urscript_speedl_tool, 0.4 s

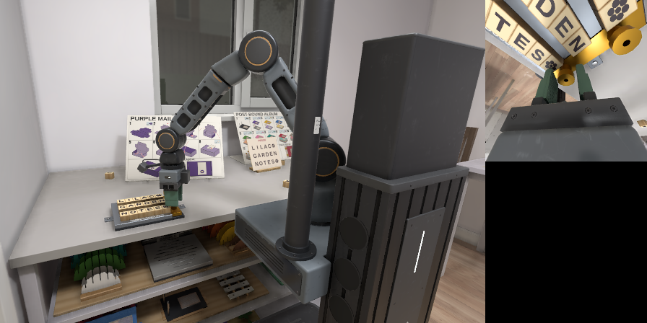R -200 330 761, 1 100 -1, 4 1 100, 34. Base. Camera 1119, 1 26 97, 100 -3 0

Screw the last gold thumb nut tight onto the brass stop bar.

speedl(in_tool([0.000, -0.001, 0.001, -0.01, 0.00, -1.96]), a=5)
rq_move(163)
set_base([0.000, 0.000, 0.000])
